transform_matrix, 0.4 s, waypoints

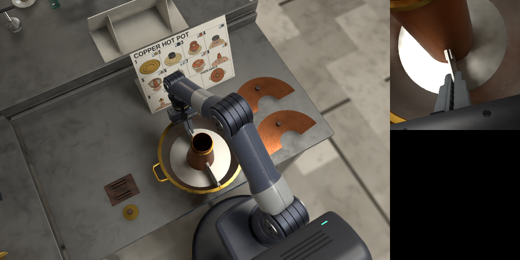R 501 98 904, -50 0 -87, -1 100 0, 2. Base. Camera 56 339 2195, 32 -19 -93, -45 -89 3
matrix: -0.867 -0.009 -0.498 0.501 -0.008 1.000 -0.004 0.098 0.498 0.001 -0.867 0.904; gripper: 0.002
base: 0.000 0.000 0.000

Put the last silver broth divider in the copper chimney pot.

matrix: -0.867 -0.009 -0.498 0.502 -0.009 1.000 -0.004 0.098 0.498 0.001 -0.867 0.902; gripper: 0.000
